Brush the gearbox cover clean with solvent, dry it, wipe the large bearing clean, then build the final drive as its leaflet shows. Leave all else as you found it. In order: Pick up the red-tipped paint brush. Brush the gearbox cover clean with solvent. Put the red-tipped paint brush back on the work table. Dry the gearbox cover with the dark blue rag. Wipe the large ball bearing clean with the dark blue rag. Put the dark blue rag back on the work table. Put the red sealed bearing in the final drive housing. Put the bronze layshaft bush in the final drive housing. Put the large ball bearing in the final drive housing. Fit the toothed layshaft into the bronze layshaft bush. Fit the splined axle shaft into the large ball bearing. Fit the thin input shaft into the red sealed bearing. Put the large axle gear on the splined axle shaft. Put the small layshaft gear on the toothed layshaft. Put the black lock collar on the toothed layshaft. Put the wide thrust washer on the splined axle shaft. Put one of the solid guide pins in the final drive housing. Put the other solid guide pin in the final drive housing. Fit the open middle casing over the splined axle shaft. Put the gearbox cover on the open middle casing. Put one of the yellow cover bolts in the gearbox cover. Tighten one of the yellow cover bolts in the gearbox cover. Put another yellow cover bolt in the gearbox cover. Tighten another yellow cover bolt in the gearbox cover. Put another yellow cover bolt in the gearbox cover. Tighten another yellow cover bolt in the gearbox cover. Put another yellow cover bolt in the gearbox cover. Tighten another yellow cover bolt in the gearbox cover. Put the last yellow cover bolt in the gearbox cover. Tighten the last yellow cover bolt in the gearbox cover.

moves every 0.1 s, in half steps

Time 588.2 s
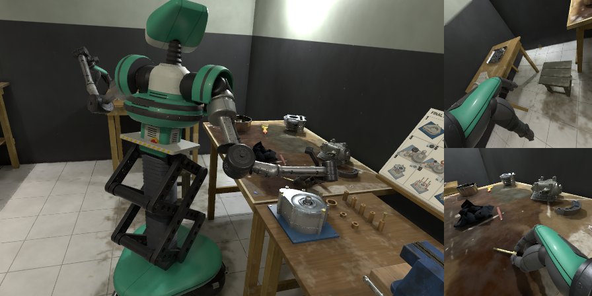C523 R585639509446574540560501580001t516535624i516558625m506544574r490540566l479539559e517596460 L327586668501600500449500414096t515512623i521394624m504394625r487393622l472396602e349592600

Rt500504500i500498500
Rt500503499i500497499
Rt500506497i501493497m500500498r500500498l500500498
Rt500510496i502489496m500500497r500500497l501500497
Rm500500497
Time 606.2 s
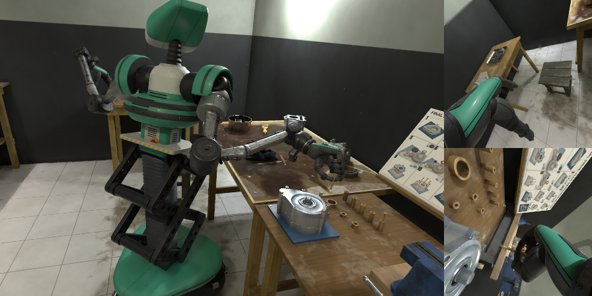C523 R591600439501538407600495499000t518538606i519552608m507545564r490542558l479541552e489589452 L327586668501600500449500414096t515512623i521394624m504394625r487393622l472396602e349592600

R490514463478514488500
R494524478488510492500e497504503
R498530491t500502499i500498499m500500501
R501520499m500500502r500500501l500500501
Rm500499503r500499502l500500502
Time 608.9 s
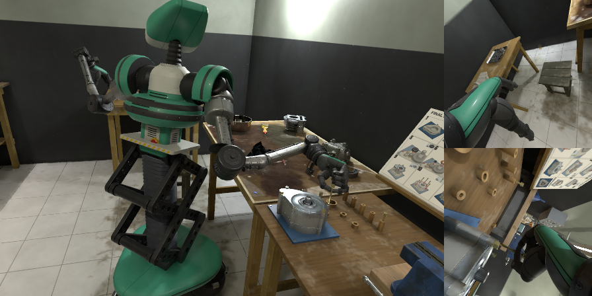C523 R589607436459525412591503459000t519538606i519552608m507543568r490541561l479540555e509597458 L327586668501600500449500414096t515512623i521394624m504394625r487393622l472396602e349592600

R500504500e500496497
R500506500e500496497
R500506500e500500500
Re500500500
hold
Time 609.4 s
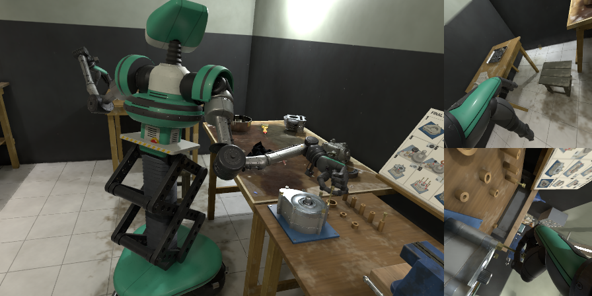C523 R589608436459525412591503459000t519538606i519552608m507543568r490541561l479540555e509596458 L327586668501600500449500414096t515512623i521394624m504394625r487393622l472396602e349592600

hold
R500502500
R500506500
R500510500t499501499
R500512500
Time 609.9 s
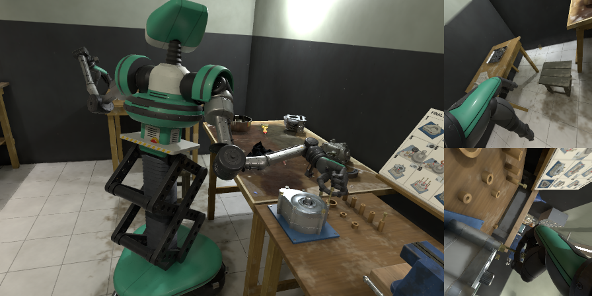C523 R589610436459524412591503459000t518538606i519552608m507543568r490541561l479540555e508597458 L327586668501600500449500414096t515512623i521394624m504394625r487393622l472396602e349592600

R500512500
R499510499
R500510500
R500510500
R500510500
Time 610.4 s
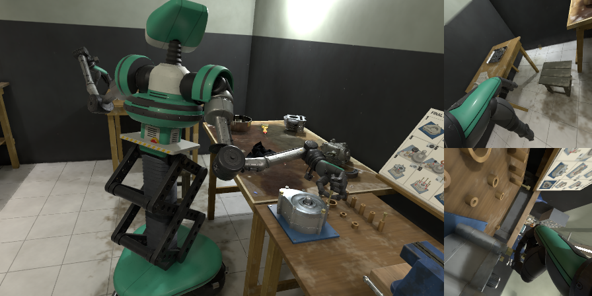C523 R589613436459524412591503459000t518537606i519552608m507543568r490541561l479540555e508597459 L327586668501600500449500414096t515512623i521394624m504394625r487393622l472396602e349592600

R500510500
R500510500501500499500
R500510500
R500508500
R500504500
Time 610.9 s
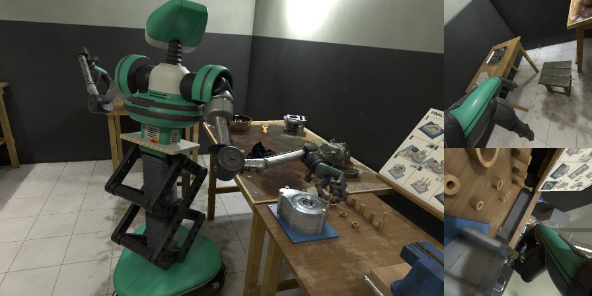C523 R589615436460525412591503459000t518537606i519552608m507543568r490541561l479540555e508598459 L327586668501600500449500414096t515512623i521394624m504394625r487393622l472396602e349592600

hold
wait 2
Rt500501500i500499499
Rt499500500i500499500
Rt500499500i500501500
Rt500498500i500502500
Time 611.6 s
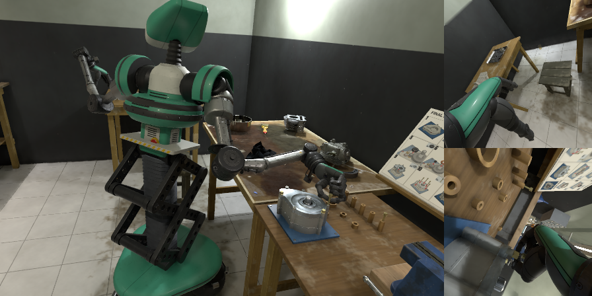C523 R589615436460525412591503459000t517537606i519552608m507543568r490541561l479540555e508598459 L327586668501600500449500414096t515512623i521394624m504394625r487393622l472396602e349592600

Rt500497500i499503500
Rt500496500i499504500
Rt500491502i499511500m500500502r500500502l500500502
Rt500491501i499512500r500499503l500499502
Rm500500502r500499503l500499503
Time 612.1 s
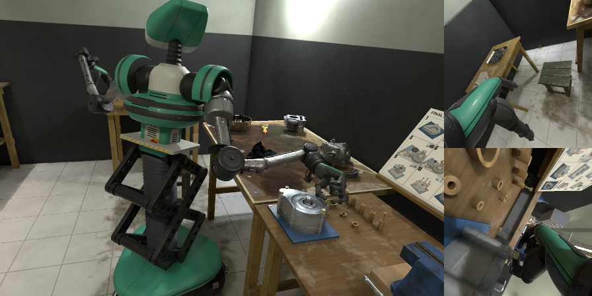C523 R589615436459525412591503459010t518528607i518563608m507543569r490541562l479540557e508598459 L327586668501600500449500414096t515512623i521394624m504394625r487393622l472396602e349592600

Rt499498499m499500504r500499503l500500502
Rt500501500m499500504l500500502
Rt500501500r500500502
hold
hold
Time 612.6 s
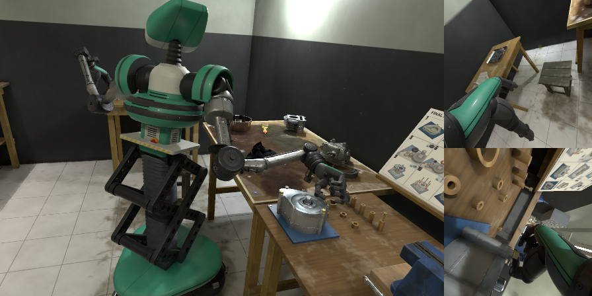C523 R589615436459525412591503459013t517527607i518567608m506543574r490540566l478539559e508598459 L327586668501600500449500414096t515512623i521394624m504394625r487393622l472396602e349592600

R500476500
R500454500501498501500
R499450501513490502500
R497462500525482504500
R496474501538474506500
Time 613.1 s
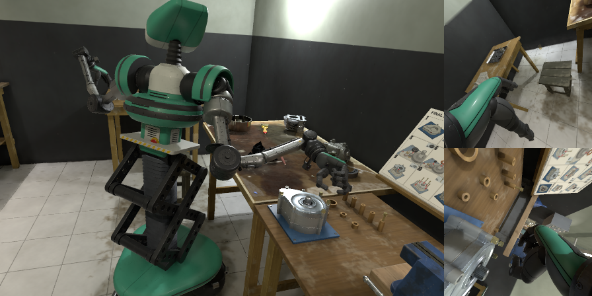C523 R589606436467535413594510468013t517527607i518567608m506543574r490540566l478539559e505597458 L327586668501600500449500414096t515512623i521394624m504394625r487393622l472396602e349592600

R496482501545466508500e456500496
R496486501548464508500
R496486498548464508500
R496488498549464507500
R497490497551462508500
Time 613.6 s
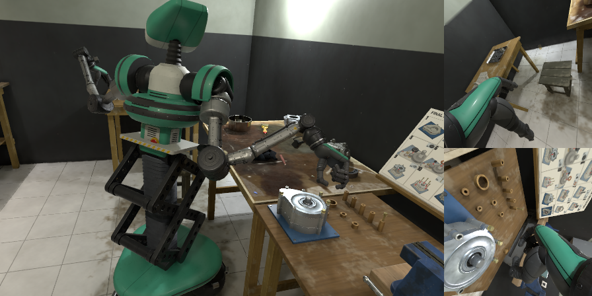C523 R589604437489570429597523507013t517527607i518567608m506543574r490540566l478539559e496598458 L327586668501600500449500414096t515512623i521394624m504394625r487393622l472396602e349592600

R497494497551462508500
R497500497551464508500
R499504496551464508500
R500506494551464508500
R499506496549464509500
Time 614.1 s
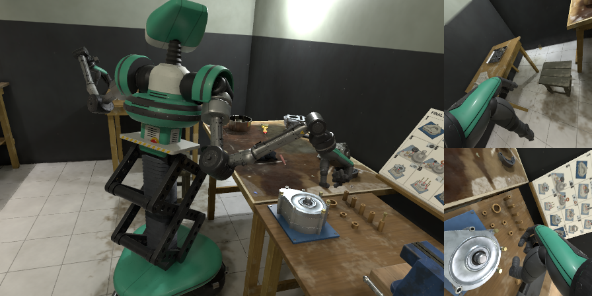C523 R589606437501594466586517548013t517527607i518567608m506543574r490540566l478539559e499598458 L327586668501600500449500414096t515512623i521394624m504394625r487393622l472396602e349592600

R500506497548466508500
R502506496542470508500
R502506496535474506500e529478487
R500506497525480504500e516476485
R499504499517488504500
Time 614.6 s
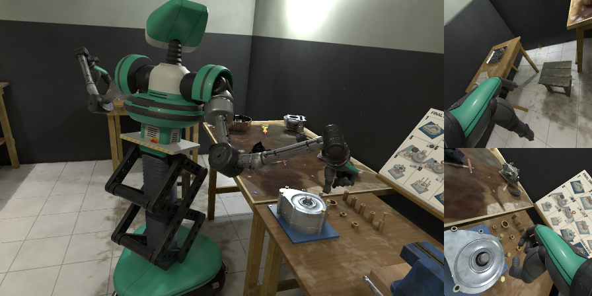C523 R589607438500600497571502570013t517527607i518567608m506543574r490540566l478539559e507593455 L327586668501600500449500414096t515512623i521394624m504394625r487393622l472396602e349592600

R500502500510494502500
hold
hold
hold
Rt500500501i499501502
Rt501494508i498508510
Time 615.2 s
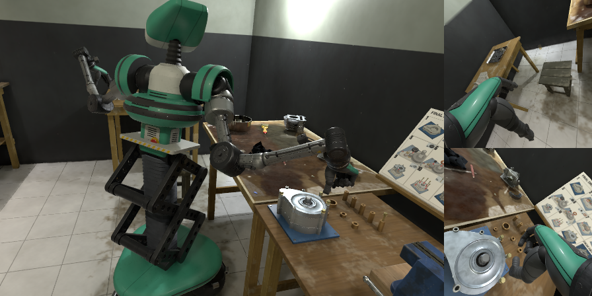C523 R589608438499600500570500571014t517527608i517568610m506543574r490540566l478539559e508592454 L327586668501600500449500414096t515512623i521394624m504394625r487393622l472396602e349592600

Rt500480516i497523516
Rt499469516i498531513
Rt498470508i500525505
Rt498480500i501513499
Ri501506499
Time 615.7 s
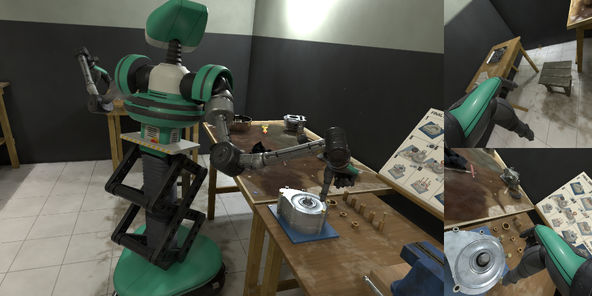C523 R589608438499600500570500571068t516490624i515603625m506543574r490540566l478539559e508592455 L327586668501600500449500414096t515512623i521394624m504394625r487393622l472396602e349592600

hold
hold
Ri500501500
hold
Rt499505501i499496501
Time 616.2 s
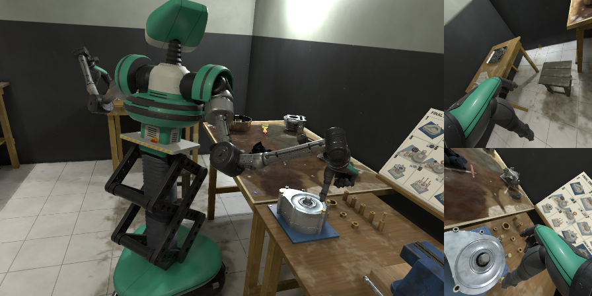C523 R589608438499600500570500571072t516488623i515606624m506543574r490540566l478539559e508592454 L327586668501600500449500414096t515512623i521394624m504394625r487393622l472396602e349592600

Rt499511501i499488502
R500502500t500516501i500489501
R500504500t500513500i500487500
R500506500t500512500i500488500
R500506500t500513500i500487500
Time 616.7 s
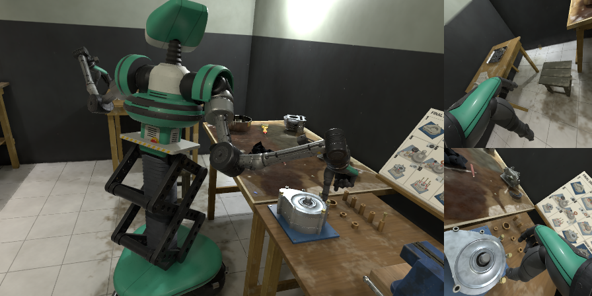C523 R589609438499600500570500571041t515508624i515586625m506543574r490540566l478539559e508592455 L327586668501600500449500414096t515512623i521394624m504394625r487393622l472396602e349592600

R500504500t500514500i500487500
R500504500t500512500i500488500
R500504500t500509500i500488500
R500506500t500508500i500488500
Rt500509500i500495500
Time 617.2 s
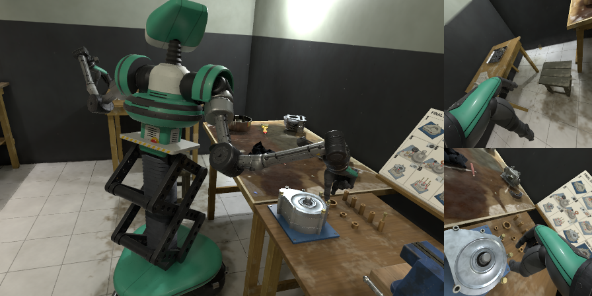C523 R589610438499600500570500571015t515525624i515567626m506543574r490540566l478539559e507593455 L327586668501600500449500414096t515512623i521394624m504394625r487393622l472396602e349592600

R500504500t500503500i500495500
R500504500t500504500m500500501
R500506500t500503499i500494499m501500500
R500506500t499500500i500499500m500500501
Rt500501500
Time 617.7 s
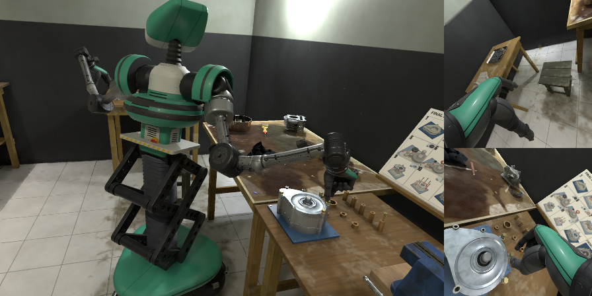C523 R589611438499600500570500571008t515530624i515563625m506543574r490540566l478539559e507593455 L327586668501600500449500414096t515512623i521394624m504394625r487393622l472396602e349592600

hold
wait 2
R501510499
R503520500
R501522501499500501500
R500516500
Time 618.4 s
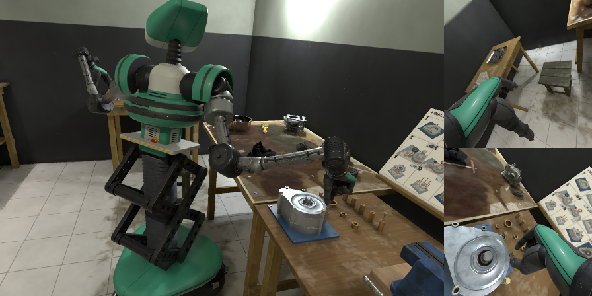C523 R589614438499600500570501571008t515530624i515564626m506543575r490540566l478539559e507594456 L327586668501600500449500414096t515512623i521394624m504394625r487393622l472396602e349592600

R500510500
hold
hold
hold
Rt500505500i500494500
hold
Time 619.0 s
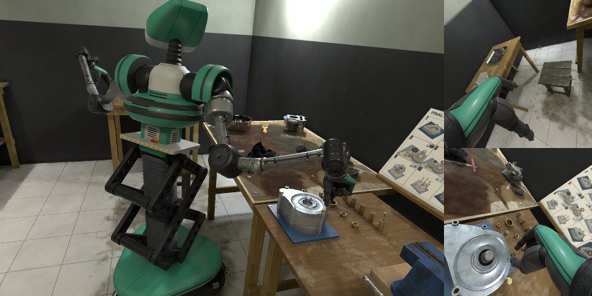C523 R589616438499600499570501571004t515533624i515561626m506543575r490540566l478539559e507594456 L327586668501600500449500414096t515512623i521394624m504394625r487393622l472396602e349592600

Ri501494500
Rt500504500i501494500
Rt500504500i500499499
Rt500501500i500497499
Rt500504498i501492497m500500499r500500499
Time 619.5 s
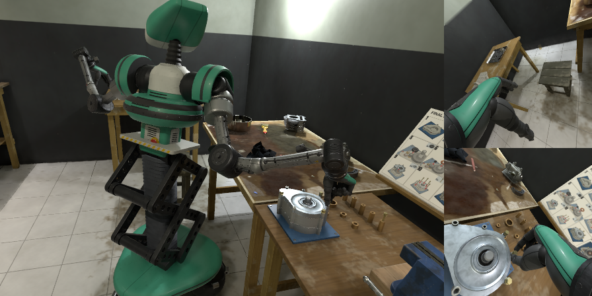C523 R589616438499600499570501571000t515536624i516558626m506543575r490540566l478539559e507594456 L327586668501600500449500414096t515512623i521394624m504394625r487393622l472396602e349592600

Rt501506497i502489497m500500497r500500497l501500497
hold
Rm500500497r500500497
Rt500507498i501491497m500500497r500500497l500500498
Rm500500497r500500497l500500498
Rm500500497r500500497l500501498
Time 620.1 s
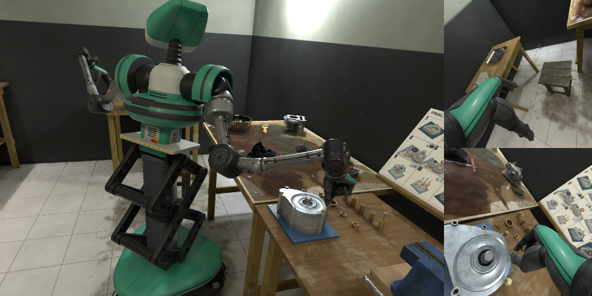C523 R589616438499600499570501571000t515536624i516557626m506544570r490540561l479539555e507594456 L327586668501600500449500414096t515512623i521394624m504394625r487393622l472396602e349592600

hold
Rm500500497r500501498l500501498
hold
Rm500500497l500501499
Rm500501498r499501499l500501499
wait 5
Rt501503499i501497499m500500501r500500501l500500501
Rt500496500i500504500m500500502r500500502l500500502
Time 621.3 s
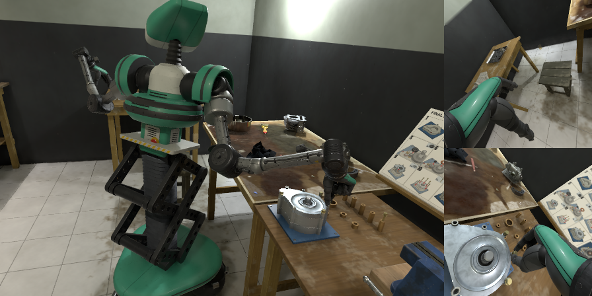C523 R589616438499600499570501571000t515536624i516558626m506545565r490541558l478541553e507594456 L327586668501600500449500414096t515512623i521394624m504394625r487393622l472396602e349592600

Rt498495500i501504500m500500503r500499503l500499502
Rt495497500i504502500m500500503l501499502
Rt491501500i508499500r500500502
Rt490505500i509496500m500500502r500500502l501500501
Rt494506500i506495500l500500501
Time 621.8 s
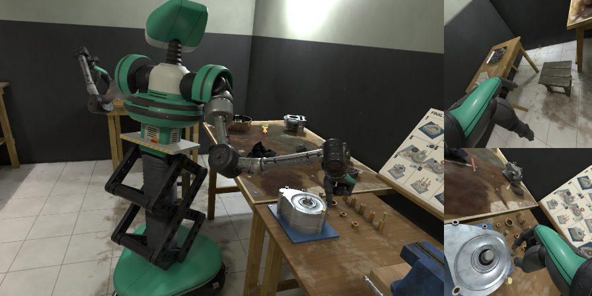C523 R589616438499600499570501571001t505535624i525558626m506545569r490541562l479540555e507594456 L327586668501600500449500414096t515512623i521394624m504394625r487393622l472396602e349592600

Rt500507499i501494499l500500501
Rt506508499i497492498m500500501r500500501l500500501
Rt507508499i495491498
Rt507504500i496494499m500500501r500500501
Ri497495498m500500501l500500501
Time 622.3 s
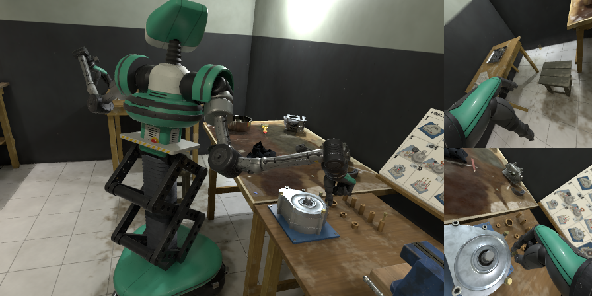C523 R589616438499600499570501571000t508540624i523554626m506545571r490540563l478540556e507594456 L327586668501600500449500414096t515512623i521394624m504394625r487393622l472396602e349592600

Rt507504499r500500501
Rt507505498i497495497
Rt508505498
Ri497494498
Rt507506498i497493498
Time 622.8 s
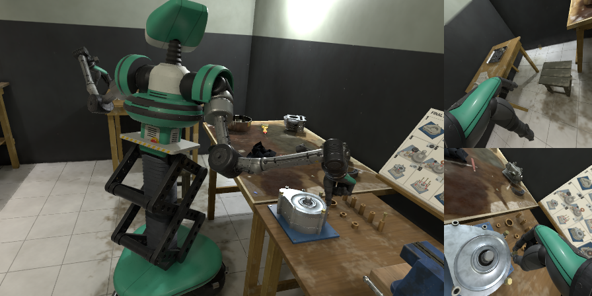C523 R589616438499600499570501571000t511538624i519557626m506545571r490540564l478540557e507594456 L327586668501600500449500414096t515512623i521394624m504394625r487393622l472396602e349592600

Rt507507497
hold
Rt503499500i499500500m500500501
Rt502496500i499503499
Rt501495500i499504499
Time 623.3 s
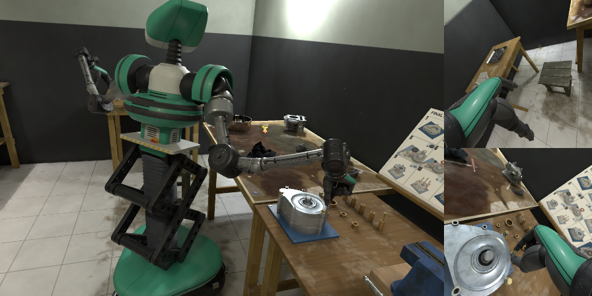C523 R589616438499600499570501571003t516534624i516559626m506545572r490540564l478540557e507594456 L327586668501600500449500414096t515512623i521394624m504394625r487393622l472396602e349592600

Rt497496500i502503500
Rt492500500i507500500
Rt489504500i510497500
Rt491506500i509495500
Rt497506500i503494500
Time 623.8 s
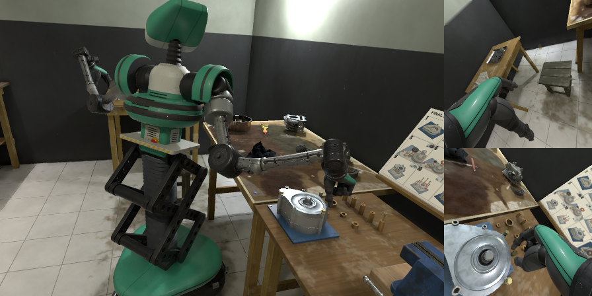C523 R589616438499600499570501571000t504536624i527557626m506545572r490540564l478540557e507594456 L327586668501600500449500414096t515512623i521394624m504394625r487393622l472396602e349592600

Rt503507499i498492498
Rt507509499i495491498
Rt508505499
Ri497495499
Ri497495498
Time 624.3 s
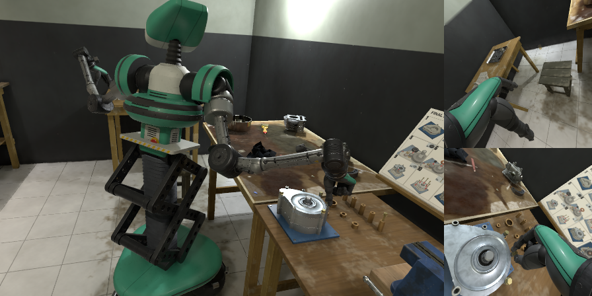C523 R589616438499600499570501571000t508539624i523554626m506545572r490540564l478540557e507594456 L327586668501600500449500414096t515512623i521394624m504394625r487393622l472396602e349592600

Rt507505499
Rt507505498i497494497
Rt508506498i497494497
Ri497493497
Rt507507497i497492497
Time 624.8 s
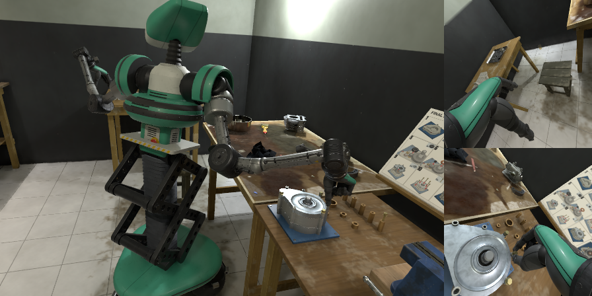C523 R589616438499600499570501571000t512537624i518557626m506545572r490540564l478540557e507594456 L327586668501600500449500414096t515512623i521394624m504394625r487393622l472396602e349592600

hold
Rt503499500i498500500
Rt502497500i500503500
Rt502495500i500504500
Rt499496500i501503500
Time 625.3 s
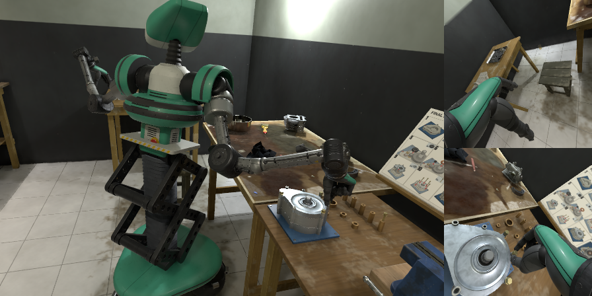C523 R589616438499600499570501571005t516533624i516560626m506545572r490540564l478540557e507594456 L327586668501600500449500414096t515512623i521394624m504394625r487393622l472396602e349592600

Rt494499500i505501500
Rt490503500i509498500
Rt490505500i510495500
Rt494506500i505494500
Rt501507500i500493499
